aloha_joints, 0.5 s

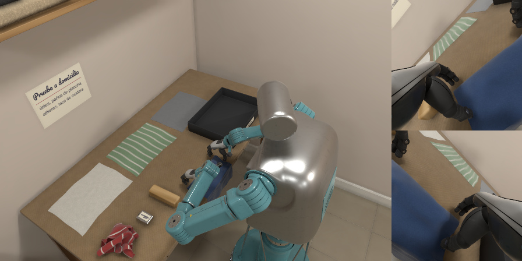R joints 37 29 -56 130 8 -100 62, 419 -107 832, 0 0 -100, 100 0 0, 71, tips 15 4 124, 21 90 126, 4 90 125. L joints 60 37 -80 129 20 -93 83, 426 109 832, 0 0 -100, -100 0 0, 71, tips 15 -4 124, 22 -90 125, 4 -90 125. Torso joints 267. Base. Camera -114 807 2006, 43 -60 -68, -84 -54 -6
[1.049, 0.652, -1.390, 2.245, 0.353, -1.629, 1.440, 0.74, 0.015, -0.004, 0.124, 0.022, -0.090, 0.125, 0.004, -0.090, 0.125, 0.644, 0.505, -0.978, 2.264, 0.131, -1.750, 1.079, 0.74, 0.015, 0.004, 0.124, 0.021, 0.090, 0.126, 0.004, 0.090, 0.125, 0.267, 0.000, 0.000, 0.000]

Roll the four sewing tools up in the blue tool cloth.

[1.016, 0.653, -1.410, 2.220, 0.309, -1.594, 1.447, 0.77, 0.015, -0.002, 0.124, 0.022, -0.091, 0.125, 0.004, -0.092, 0.125, 0.612, 0.517, -0.995, 2.238, 0.099, -1.697, 1.088, 0.77, 0.015, 0.003, 0.124, 0.021, 0.092, 0.125, 0.004, 0.092, 0.125, 0.267, 0.000, 0.000, 0.000]
